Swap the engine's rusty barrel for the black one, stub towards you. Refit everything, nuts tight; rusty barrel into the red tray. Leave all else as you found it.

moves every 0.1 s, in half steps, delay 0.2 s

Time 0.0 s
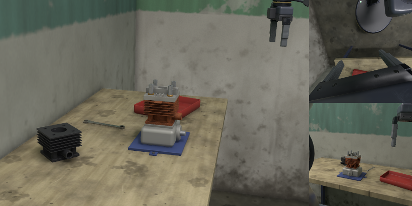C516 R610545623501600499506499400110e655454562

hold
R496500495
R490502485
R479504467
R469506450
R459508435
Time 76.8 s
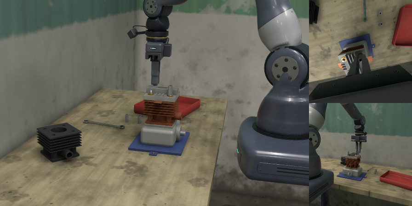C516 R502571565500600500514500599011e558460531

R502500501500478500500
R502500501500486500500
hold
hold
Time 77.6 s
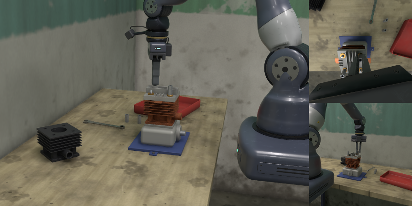C516 R502571565500600500487500599011e558460531

R502500501502396501500
R502500501502394501500
R502500501502394501500
R502500501502396501500
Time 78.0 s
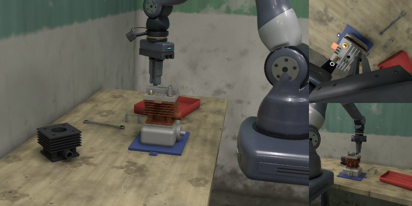C516 R502571565500600499427500568011e558460531

R502500501502392501500
R502500501502394501500
R502500501502394501500
R503500499502394501500
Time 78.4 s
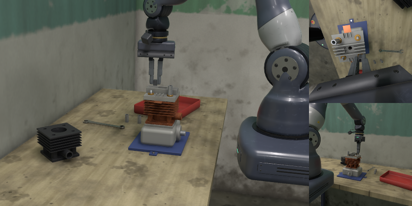C516 R502571565500600499400500494011e558460532

R503500499502394501500
R503500499502394501500
R503500499502394501500
R503500499502394501500
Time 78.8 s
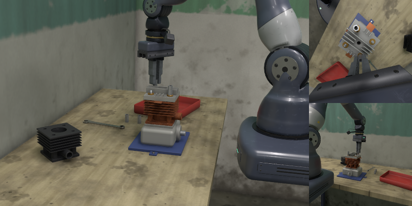C516 R502571565501600499434500425011e558460532

R503500499502394501500
R503500499502392501500
R503500499502392501500
R502500501502396501500
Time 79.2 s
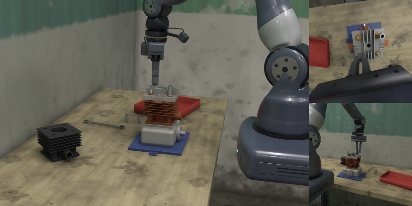C516 R502571565501600499509499400011e558460531

R502500501502396501500
R502500501502394501500
R502500501502392501500
R502500501502396501500
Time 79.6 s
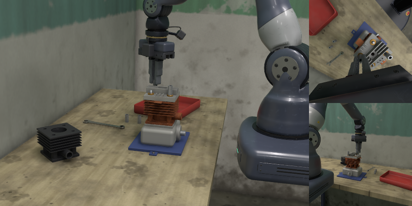C516 R502571565500600499578499437011e558460531

R502500501502394501500
R502500501502392501500
R502500501502394501500
R502500501502400501500
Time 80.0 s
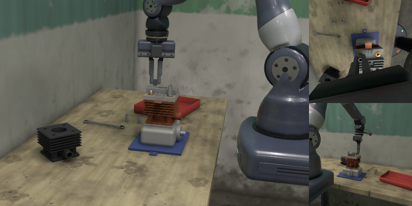C516 R502571565501600499598500522011e558460532

R502500501502432501500
R502500501502468501510
R502500501502490501500
hold
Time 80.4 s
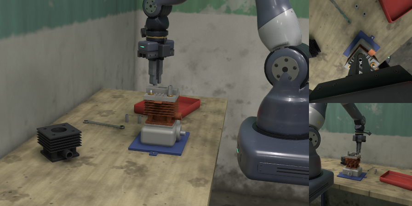C516 R502571565501600499568500574011e558460532

hold
hold
hold
hold
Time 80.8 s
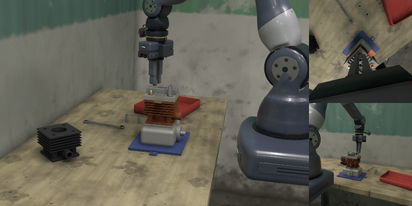C516 R502571565501600499566500575016e558460532

hold
R500498500499544502500
R501498498499588502500
R503500499500604500500
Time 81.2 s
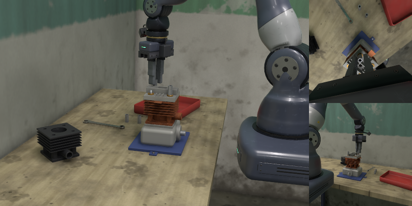C516 R502571565500600500569500572021e558460531

R502500501500606500500
R500500500500606500500
R500498500500606500500
R500498500500608500500
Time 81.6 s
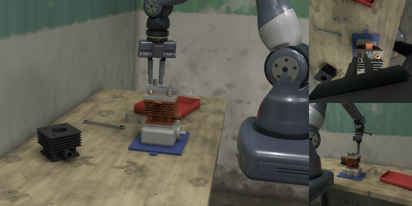C516 R502571565500600500600500503021e558459531

R500500500499608502500
R500500500497606501500
R503500499497606501500
R502500501500608500500
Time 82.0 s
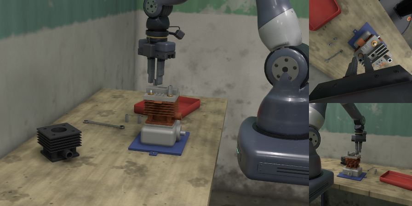C516 R502571565500600500564500423021e558459531

R502498501500606500500
R500498500500606500500
R501498498500606500500
R501500498499606502500
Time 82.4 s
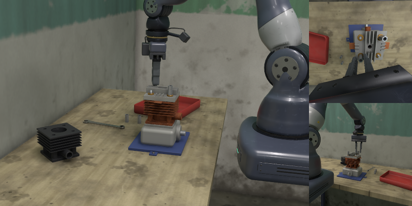C516 R502571565500600500498500400021e558459531

R502500501499606502500
R502500501497606501500
R500500500498608499500
R500498500500606500500
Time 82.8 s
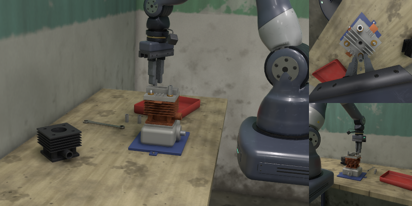C516 R502571565500600500427500432021e558459531

R501498498500606500500
R503500499499606502500
R502500501499606502500
R500498500500608500500
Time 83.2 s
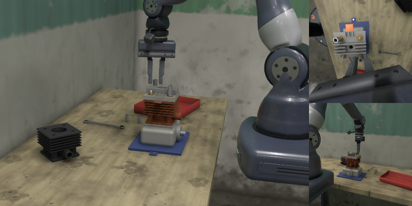C516 R502571565500600500400500506021e558459531

R500498500500606500500
R500500500500606500500
R502500501499598502500
R502500501499560502500
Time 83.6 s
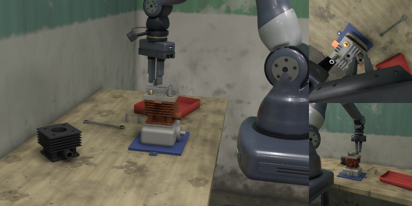C516 R502571565500600500443500582021e558459531

R503498499500522500500
hold
R500500500500500500479
R500500500
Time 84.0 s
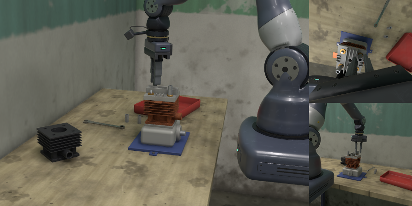C516 R502571565500600500468500595021e558459531

hold
hold
R500498500500492500500
R500498500500454500500
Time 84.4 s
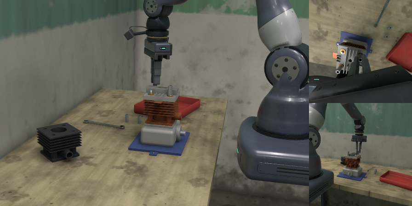C516 R502571565500600500468500595011e558459531

R500498500500416500500
R501498498500400500500
R501498498500396500500
R501498498502396501500
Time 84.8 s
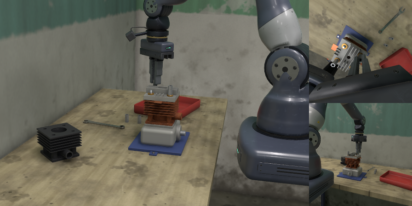C516 R502571565500600500431500573011e558459531

R501498498502394501500
R501498498502394501500
R503498499502394501500
R503498499502396501500
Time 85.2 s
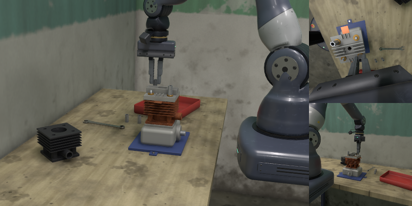C516 R502571565500600499400500502011e558459531

R503498499503396499500
R503498499503394499500
R503498499502392501500
R503498499500394500500
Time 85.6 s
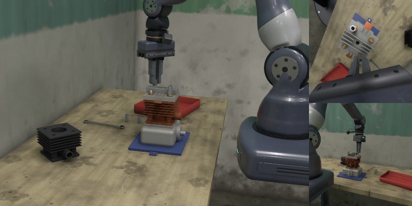C516 R502571565500600500429500430011e558459531

R503498499500394500500
R503498499502396501500
R503498499502396501500
R504498501503396499500
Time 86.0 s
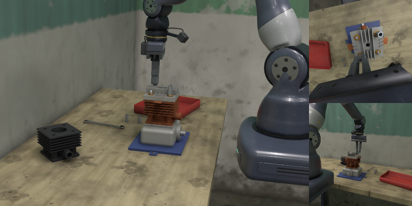C516 R502571565500600499501499400011e558459531

R504498501503396499500
R504498501503394499500
R504498501503394499500
R503498502503394499500
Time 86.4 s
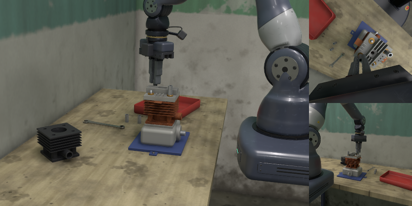C516 R502571565500600499572500430011e558459531

R503498502503394499500
R503498502502396501500
R502498501502394501500
R502498501502396501500
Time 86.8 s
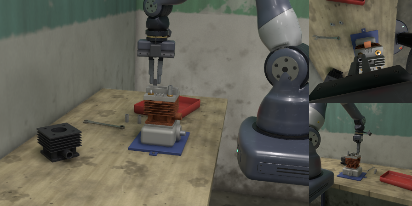C516 R502571565500600499600500503011e558459531

R502498501502402501500
R502498501502432501500
R502498501502468501510
R502498501502490501500
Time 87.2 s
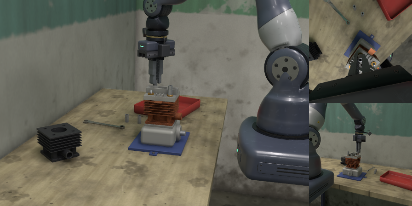C516 R502571565501600499569500572011e558459531

hold
hold
hold
hold
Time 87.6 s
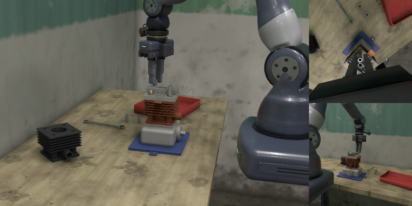C516 R502571565500600500566500575021e558459531

R500500500500544500500
R500500500500590500500
R500500500500604500500
R502500501499606502500
R502500501499606502500
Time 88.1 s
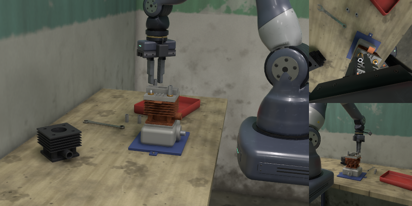C516 R502571565500600500591500541021e558459531

R501498498500606500500
R501498498500606500500
R500500500500606500500
R502500501497606501500
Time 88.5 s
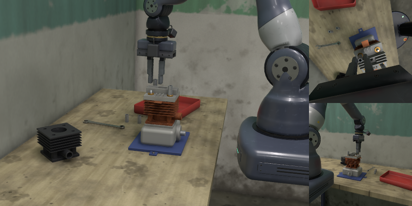C516 R502571565500600500593500463021e558459531

R502500501497606501500
R502498501500606500500
R500498500500606500500
R501500498500606500500
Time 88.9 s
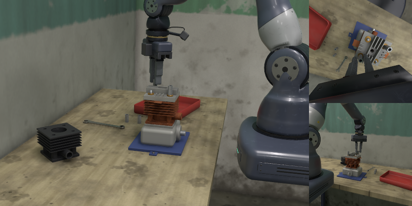C516 R502571565500600500538500407021e558459531

R500500500500606500500
R500500500499606502500
R502498501499606502500
R503498499497606501500
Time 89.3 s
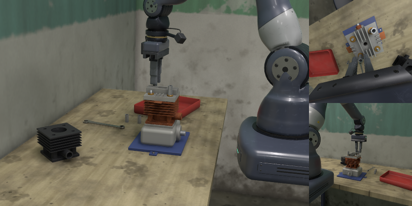C516 R502571565500600500450500413021e558459531

R501500498498608499500
R500500500500606500500
R500500500500606500500
R502498501499606502500
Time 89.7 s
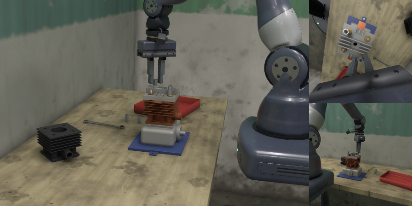C516 R502571565501600500406500467021e558459531

R502498501499606502500
R501498498500606500500
R501500498500606500500
R500500500500606500500
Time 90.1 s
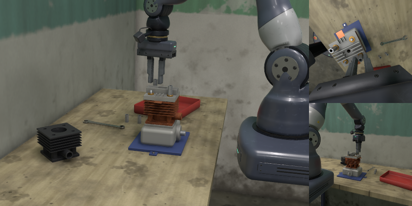C516 R502571565500600500410500544021e559459531

R502500501499598502500
R500500500499562502500
R500498500500522500500
hold
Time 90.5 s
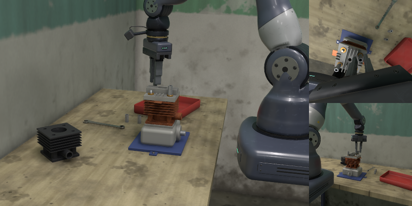C516 R502571565500600500464500593021e558459531

R502500501500500500479
hold
hold
hold
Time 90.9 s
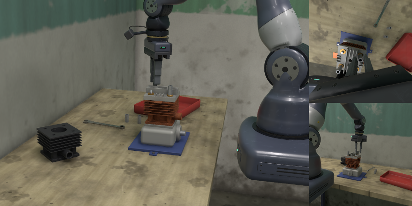C516 R502571565500600500468500595016e558459531

R501498498500492500500
R501498498500454500500
R501498498500416500500
R501498498500398500500
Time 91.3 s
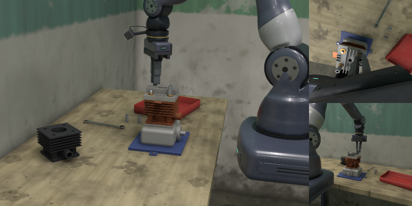C516 R502571565500600500454500589011e558459531

R501498498500396500500
R501498498502394501500
R501498498502394501500
R503498499503394499500
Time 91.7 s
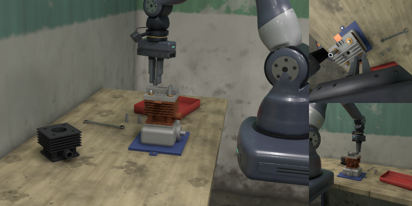C516 R502571565500600499409500541011e558459531

R503498499503394499500
R503498499502394501500
R503498499500396500500
R503498499502394501500
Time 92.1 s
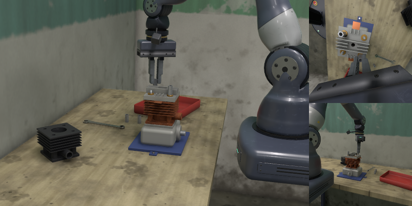C516 R502571565500600500407500463011e558459531

R503498499502394501500
R503498499502394501500
R503498499503394499500
R503498499503394499500
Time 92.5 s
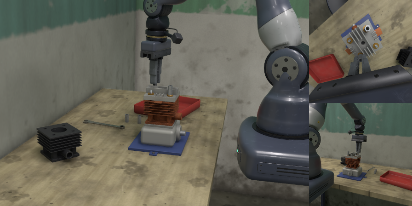C516 R502571565500600499462499408011e558459531

R503498499500396500500
R503498499500396500500
R503498499503396499500
R503498499503394499500
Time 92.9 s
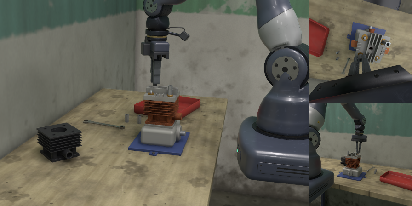C516 R502571565500600499539499408011e558459531

R503498499502394501500
R502498501502396501500
R502498501503394499500
R502498501502396501500
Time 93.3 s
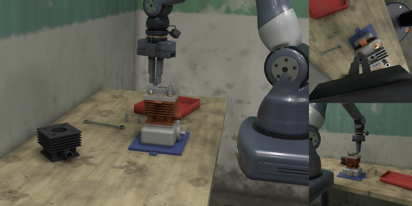C516 R502571565500600499593500464011e558459531

R502498501502396501500
R502498501502394501500
R502498501502400501500
R502498501502434501500
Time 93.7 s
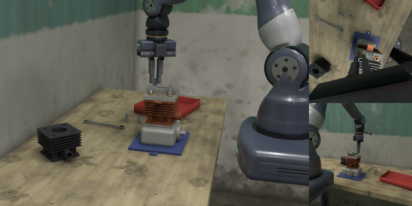C516 R502570565501600499591500542011e558459531

R502498501502470501510
R502498501502490501500
hold
hold
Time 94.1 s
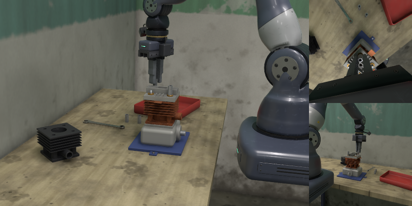C516 R502570565501600499566500575021e558459531

hold
hold
R500500500500542500500
R500500500500584500500
R500500500499598502500
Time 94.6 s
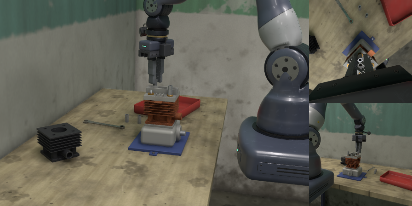C516 R502570565500600500569500572021e558459531

R501500498499600502500
R503498499500600500500
R502498501500600500500
R500500500500602500500
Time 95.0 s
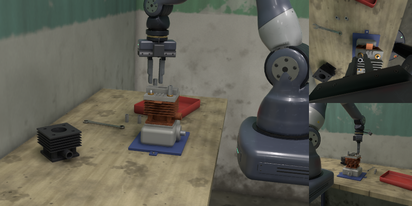C516 R502570565500600500600500507021e559459531

R500500500498602499500
R500500500497600501500
R502500501499602502500
R503498499500600500500
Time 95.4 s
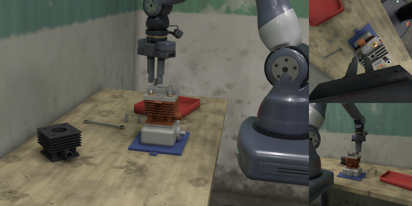C516 R502570565500600500577499436021e558459531

R500498500500600500500
R500500500500600500500
R502500501500602500500
R503500499499602502500
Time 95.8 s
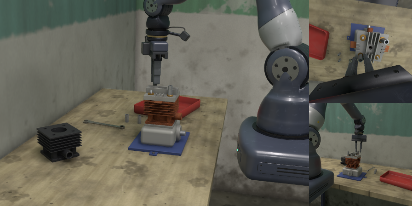C516 R502570565500600500512500401021e559459531

R501498498499602502500
R500498500498600499500
R500500500498600499500
R502500501499600502500
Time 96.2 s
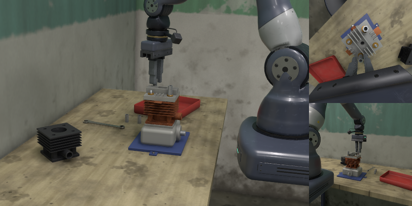C516 R502570565500600500440500420021e559459531

R503498499499600502500
R500498500500602500500
R500500500500594500500
R500500500500558500500
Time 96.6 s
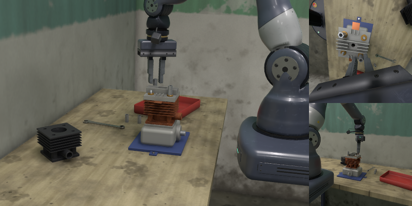C516 R502570565500600500401500484021e559459531

R502500501500520500500
hold
R503500499500500500479
hold
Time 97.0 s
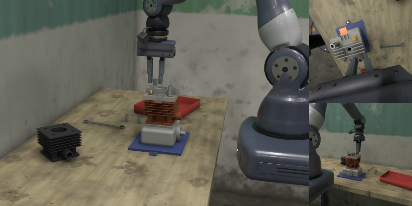C516 R502571565500600500402500520021e558459531

R500498500
hold
R503498499500492500500
R503498499500458500500
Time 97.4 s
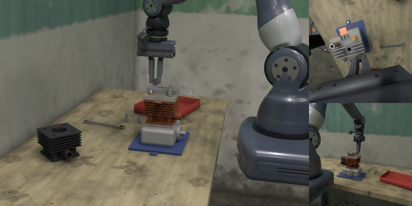C516 R502571565500600500402500520011e558459531

R503498499500422500500
R503498499500404500500
R503498499500400500500
R503498499500400500500
